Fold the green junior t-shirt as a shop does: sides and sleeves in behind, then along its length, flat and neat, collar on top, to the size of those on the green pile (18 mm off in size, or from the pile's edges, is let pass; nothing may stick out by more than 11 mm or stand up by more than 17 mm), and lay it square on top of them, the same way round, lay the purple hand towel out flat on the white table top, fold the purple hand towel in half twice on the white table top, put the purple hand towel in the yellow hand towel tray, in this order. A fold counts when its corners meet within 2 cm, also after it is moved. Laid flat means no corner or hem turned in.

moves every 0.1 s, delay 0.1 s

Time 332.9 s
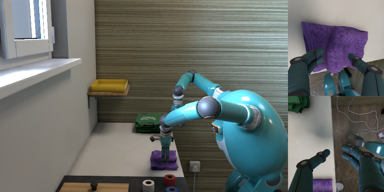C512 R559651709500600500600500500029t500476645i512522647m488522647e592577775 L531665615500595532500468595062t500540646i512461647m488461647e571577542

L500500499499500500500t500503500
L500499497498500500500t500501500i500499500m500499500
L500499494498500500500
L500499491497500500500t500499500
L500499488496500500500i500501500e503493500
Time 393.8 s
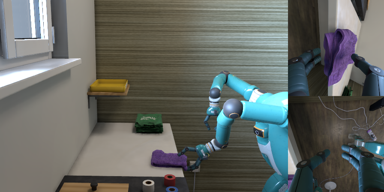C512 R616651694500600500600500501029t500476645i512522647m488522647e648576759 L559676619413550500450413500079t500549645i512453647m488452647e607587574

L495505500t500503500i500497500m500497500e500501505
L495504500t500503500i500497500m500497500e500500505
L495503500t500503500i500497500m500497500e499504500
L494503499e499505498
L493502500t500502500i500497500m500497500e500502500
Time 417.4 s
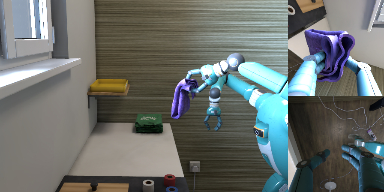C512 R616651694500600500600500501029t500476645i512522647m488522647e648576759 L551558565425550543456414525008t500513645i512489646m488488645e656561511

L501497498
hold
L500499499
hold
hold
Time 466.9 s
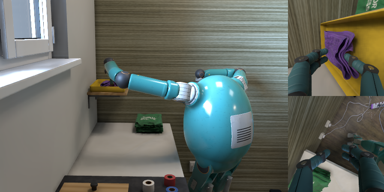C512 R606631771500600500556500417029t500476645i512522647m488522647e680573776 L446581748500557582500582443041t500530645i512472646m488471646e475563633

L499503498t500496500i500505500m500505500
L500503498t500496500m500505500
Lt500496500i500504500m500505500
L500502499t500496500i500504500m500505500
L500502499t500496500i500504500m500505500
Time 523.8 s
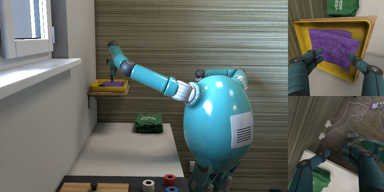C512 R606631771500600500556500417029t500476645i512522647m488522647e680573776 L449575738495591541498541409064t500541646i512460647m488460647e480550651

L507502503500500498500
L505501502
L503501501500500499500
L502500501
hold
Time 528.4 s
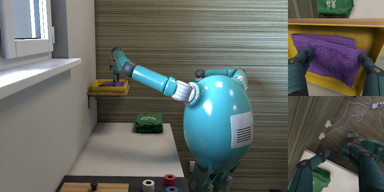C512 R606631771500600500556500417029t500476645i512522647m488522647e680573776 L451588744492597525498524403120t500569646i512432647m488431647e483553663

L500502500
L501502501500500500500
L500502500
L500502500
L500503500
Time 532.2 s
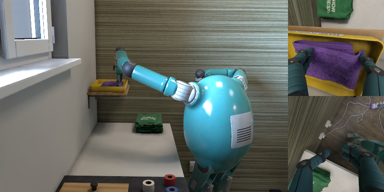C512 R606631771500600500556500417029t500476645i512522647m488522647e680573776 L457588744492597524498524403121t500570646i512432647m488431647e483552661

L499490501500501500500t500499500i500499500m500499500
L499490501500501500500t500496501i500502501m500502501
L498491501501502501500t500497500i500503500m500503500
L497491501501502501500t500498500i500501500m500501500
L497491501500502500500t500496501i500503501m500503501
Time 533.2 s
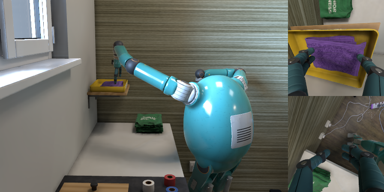C512 R606631771500600500556500417029t500476645i512522647m488522647e680573776 L454578746492596525491525403109t500563645i512438647m488437647e486548667

L495495503i500504500
L497496502500501500500t500500501i500501500m500501500
L498497501t500496501i500504501m500503501
Lt500501500i500501500m500501500
Lt500497500i500504500m500503500
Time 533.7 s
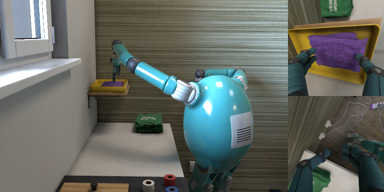C512 R606631771500600500556500417029t500476645i512522647m488522647e680573776 L452576747493596526489525404100t500559646i512442647m488442647e489547670

Lt500500499i500499499m500500499
hold
Li500498500
L499500498m500499500 B500500499
L498500496 B501500497
L497500493500499500500 B501499495
L496501491500498500500 B502499493
L496500488500498500500 B503499492
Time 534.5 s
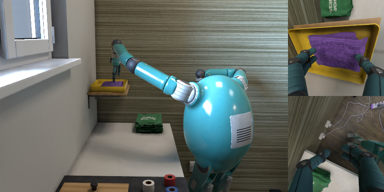C512 R607631771500600500555500417029t500476645i512522647m488522647e681573776 L452576747492596526489525404100t500559645i512442647m488442646e488547670

L495500486500498500500 B503499490
L493501483500498500500 B503499488
L493500480500497500500 B503499486
L492499478500497500500 B504499484
L491500477500497500500 B505498483
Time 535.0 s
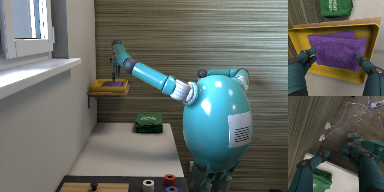C512 R611631773500600500552500415029t500476645i512522647m488522647e685573774 L451576746492596526489525404100t500559645i512442647m488442646e483548667

L490501475500496500500 B505498482
L490500474500496499500 B505498480
L490499472500496499500 B506498479
L489500469499496500500 B506498479
L489501469499495500500 B506498478
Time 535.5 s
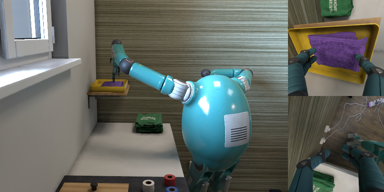C512 R619631775500600500545500411029t500476645i512522647m488522647e694572770 L451576746492596527489526404100t500559645i512442647m488442646e477549665

L489501468500495500500 B506497477
L488500468500495500500 B506497477
L488499467500495500500 B506497476
L488500467500495500500 B507498476
L488501467500495500500 B507498476
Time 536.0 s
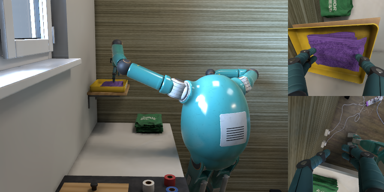C512 R628631777500600500538500407029t500476645i512522647m488522647e701573767 L451576746492596526490525404100t500559645i512442647m488442646e474549664

L488500468499496500500 B506498476
L489499468499496499500 B506497476
L490499469500495499500 B506497477
L489500469500495500500 B506498478
L488501470500496500500 B506498479
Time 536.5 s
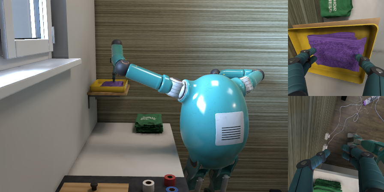C512 R637631779500600500529500404029t500476645i512522647m488522647e710573761 L452576746492596526490525404100t500559645i512442647m488442646e471551665

L488501472500496500500 B506498480
L490500474500496500500 B505498480
L492500476500496500500 B505498482
L492500477500497500500 B505498483
L492500479499497500500 B504499485
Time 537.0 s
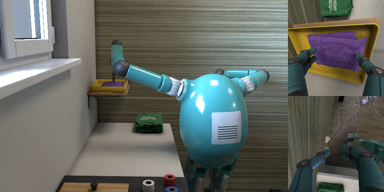C512 R646631779500600500521500402029t500476645i512522647m488522647e717573756 L451576746492596526490526404100t500559645i512442647m488442646e471552665

L493500481499497500500 B503499486
L494500483500498500500 B503499488
L495500485500498500500 B503499489
L496500489500498500500 B502499492
L496500492 B502499494
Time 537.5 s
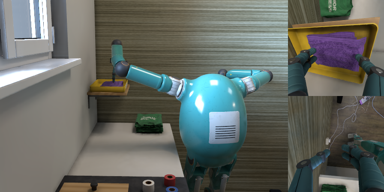C512 R651631779500600500517500401029t500476645i512522647m488522647e720573753 L451576746492596526489525404100t500559645i512442647m488442646e471552665

L497500493 B502499495
L499500496
hold
L500500500500499500500
L499500500
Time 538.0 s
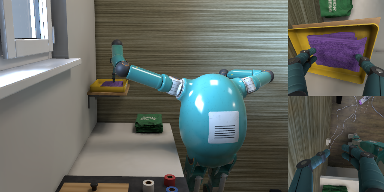C512 R652631779500600500515500401029t500476645i512522647m488522647e722573752 L452576746492596526489525404100t500559645i512442647m488442646e471553665

hold
L500500500
hold
hold
L500500501m500501500
L500500502499500500500t500499500
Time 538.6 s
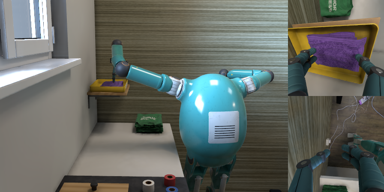C512 R652631779500600500515500401029t500476645i512522647m488522647e721573752 L451576746492596526490525404100t500559645i512442647m488442646e471553665

L499500505t500495501i500503501m500504501
L499500507498500500500t500497500i500503500m500503500
L499501509497500500500t500497500i500502500
L498501511497500501500i500502500m500502500
L498501514496500501500t500498500i500503500m500503500
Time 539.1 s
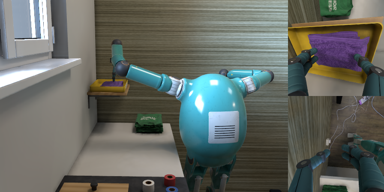C512 R652631779500600500515500401029t500476645i512522647m488522647e721573752 L451576749492597522490522403093t500555645i512445647m488445647e471552670

L498501515496500500500t500500501i500502500m500502500
L498501515496501500500t500496500i500505500m500505500
L497501515496501501500m500505500
L498502515496500501500i500504500m500505500
L498502515496500501500t500498500i500504500m500505500
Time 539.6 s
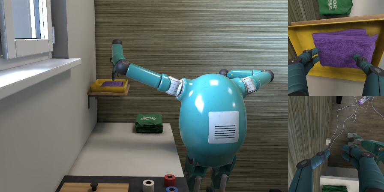C512 R652631779500600500515500401029t500476645i512522647m488522647e721573752 L449577757491599515489514402084t500551646i512450647m488450647e471552682

L497502515495500501500t500498500i500504500m500505500
L497503515495500501500t500497500i500504500m500505500
L498503515496499500500t500497500i500504500m500504500
L498503515496499500500t500496500i500505500m500504500
L498504514496499500500i500505500
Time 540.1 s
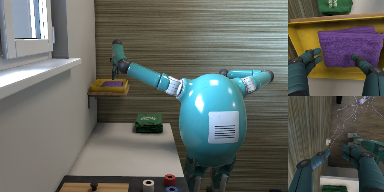C512 R652631779500600500515500401029t500476645i512522647m488522647e721573752 L448578765491599506490505401075t500548646i512455647m488457647e473552695

L498504514496499500500t500497500i500505500m500504500
L498504515496499501500t500497500i500504500
L498505515495499501500t500495500i500504500m500504500
L498505513496499500500i500503500
L498505512497499500500t500495500i500503500m500503500
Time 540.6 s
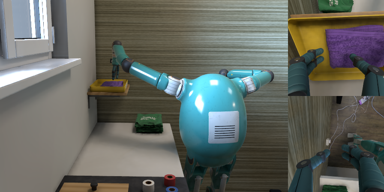C512 R652631779500600500515500401029t500476645i512522647m488522647e721573752 L447581773491600497492496400064t500542646i512461647m488462647e478552711

L498504509497500500500t500499500i500501500m500501500
L499503507t500496500i500503500m500503500
L499502504499500501500i500502500m500501500
L499501503499500501500i500503500m500502500
Lt500499500i500501500m500501500
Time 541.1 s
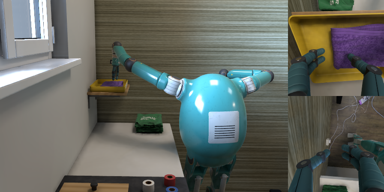C512 R652631779500600500515500401029t500476645i512522647m488522647e721573752 L446582776491599494492493401057t500538646i512464647m488464647e482552717

Lm500501500
Li500499500m500499500
Lm500499500
hold
L500501500
L500502499
L500503499
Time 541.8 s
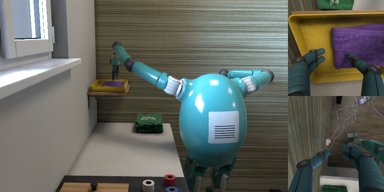C512 R652631779500600500515500401029t500476645i512522647m488522647e721573752 L446583777490599493492493401057t500538646i512464647m488464647e482552718

L500504499i500499500m500499500
L500504498499499500500
L500505498t500501500
L501506498i500499500
L500505498
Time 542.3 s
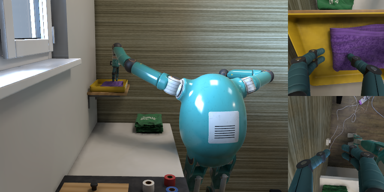C512 R652631779500600500515500401029t500476645i512522647m488522647e721573752 L446585776490599492493492401057t500538646i512463647m488463647e481553717

L500505498t500501500i500499500m500499500
L501505498i500499500
L500505498499500500500t500501500i500498500m500498500
L500506498t500501500
L501506498
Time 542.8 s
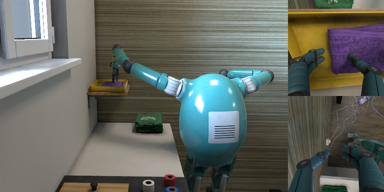C512 R652631779500600500515500401029t500476645i512522647m488522647e721573752 L446588775490599492493491401060t500539646i512462647m488462647e479554714

L500505498t500501500
L500504499
L500503499
hold
hold
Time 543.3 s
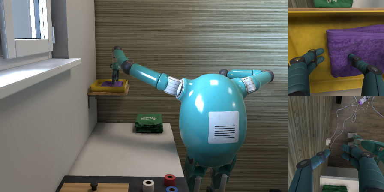C512 R652631779500600500515500401029t500476645i512522647m488522647e721573752 L447590774490599492493491401062t500540645i512461647m488461647e478555713

hold
Lt500501500
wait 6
Lt500499500i500501500m500501500
L500501501499500500500t500495500i500504500m500504500
Lt500499500i500501500m500501500
L500500502t500496500i500503500m500503500
L500500502t500499500i500501500m500501500
L500500502t500496500i500503500m500503500
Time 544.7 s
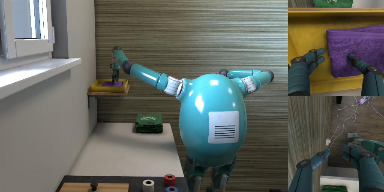C512 R652631779500600500515500401029t500476645i512522647m488522647e721573752 L447590774490599491493490401057t500538646i512464647m488464647e478555714

L500500502t500499500i500501500m500501500
L501500502499500500500t500496499i500503499m500503499
L500500502t500496500i500503500m500503500
L500500502i500503500
L500500502t500499500i500501500m500500501
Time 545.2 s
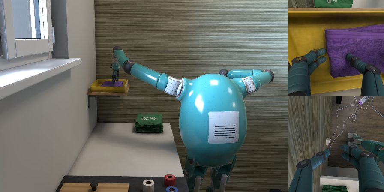C512 R652631779500600500515500401029t500476645i512522647m488522647e721573752 L447590775490599490493489401049t500534645i512467647m488467646e480555716

L500500502t500498500i500501500m500501500
L500500502499500500500t500495499i500504499m500504499
L501500503t500496500i500504500m500505500
Li500503500m500503500
L500500501t500494499i500505499m500505499
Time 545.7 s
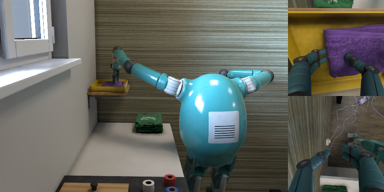C512 R652631779500600500515500401029t500476645i512522647m488522647e721573752 L447590777491599489493488401043t500530645i512471646m488471646e481555718

L500500501t500491498i500507499m500507499
Lt500491498i500507499
hold
Lt500497500i500503500m500503500
Lt500500501m500501500
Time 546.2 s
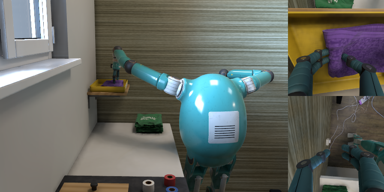C512 R652631779500600500515500401029t500476645i512522647m488522647e721573752 L447590777490599489493488401027t500522644i512479646m488478646e481555718

hold
Lt500501501i500500501m500500501
hold
Lt500501501
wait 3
Lt500498500i500501500m500501500
L500500501t500495498i500504499m500504499
L500500502t500491497i500507498m500507498
L500499503
L500499503t500494499i500505499m500505499
L500499502t500495499i500504499m500504499
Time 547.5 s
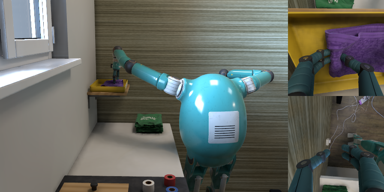C512 R652631779500600500515500401029t500476645i512522647m488522647e721573752 L447590778491599489492488401018t500518644i512483645m488482645e482555719

hold
L500500501i500504499m500504499
L500500501t500496499
Lt500496499i500503500m500503500
hold
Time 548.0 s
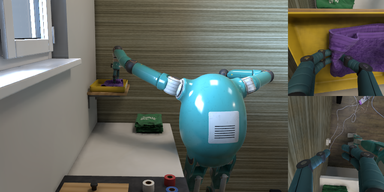C512 R652631779500600500515500401029t500476645i512522647m488522647e721573752 L447590778491599489493488401012t500515643i512486645m488485645e483555721

Lt500496499i500503500m500503500
hold
hold
Lt500498500i500502500m500501500
Lt500499500i500501500
Lt500499500i500500501m500500501
Lt500499500
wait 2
Lt500499500
hold
L500500501m500500499
L501500503m500500499
L501500503t500499500m500500501
L501500503m500500501
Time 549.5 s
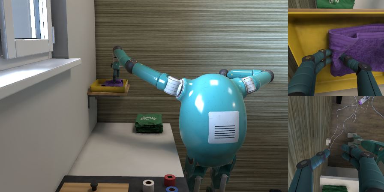C512 R652631779500600500515500401029t500476645i512522647m488522647e721573752 L447590779491599489493488401014t500516645i512485647m488485646e483555722

L501500503
L501500504501500500500t500499500
L501500504
L501500503501499500500
L501500503
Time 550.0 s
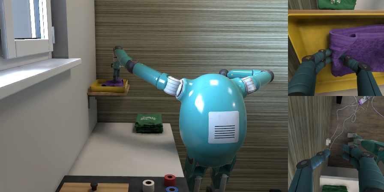C512 R652631779500600500515500401029t500476645i512522647m488522647e721573752 L448590781491599489493489401014t500516646i512486647m488485647e484555723

hold
hold
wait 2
L500500501
L500500502t500499500i500499500
L500500502501500500500t500504500i500496500m500497500
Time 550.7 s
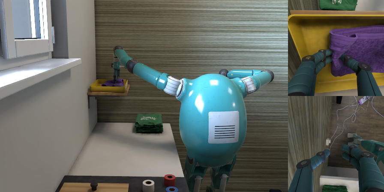C512 R652631779500600500515500401029t500476645i512522647m488522647e721573752 L448590782491599490494489401014t500516646i512486647m488485647e485555724

L500500502t500501500i500498500m500499500
L500500502t500506500i500494500m500495500
L500500503t500502500i500499500m500499500
L500500503501500500500t500506500i500494500m500494500
L500500502t500501500i500499500m500499500
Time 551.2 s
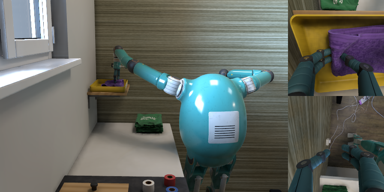C512 R652631779500600500515500401029t500476645i512522647m488522647e721573752 L448590783491599491494490401023t500521646i512481647m488481647e486555725

L500500501t500505500i500494500m500494500
L500500502t500500499i500499500m500499500
L500500503501500500500t500505500i500494500m500494500
Lt500501500i500499500m500499500
L500500501t500506500i500495500m500494499
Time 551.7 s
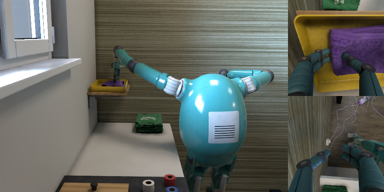C512 R652631779500600500515500401029t500476645i512522647m488522647e721573752 L448590784491599492493492401031t500525646i512477647m488477647e486555726

L500500502t500504500i500496500
hold
Lm500498500
hold
hold
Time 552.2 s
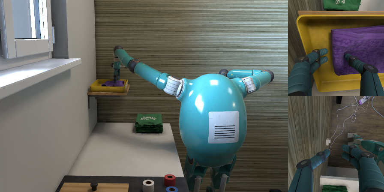C512 R652631779500600500515500401029t500476645i512522647m488522647e721573752 L448590785491599493494492401042t500530646i512471647m488471646e487554727

L500499500501500500500
L500498500
L500495500
L500492500t500501500
L500490499
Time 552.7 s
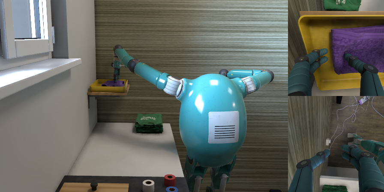C512 R652631779500600500515500401029t500476645i512522647m488522647e721573752 L448588785491599494493493400042t500530646i512471647m488471647e487554726

L500489498501500500500t500502500i500499500m500499500
L500488498502500500500t500501500
L500488496502500500500t500503500i500496500m500496500
L500489494503500500500t500503500
L500490491504501499500t500503500i500496500m500496500
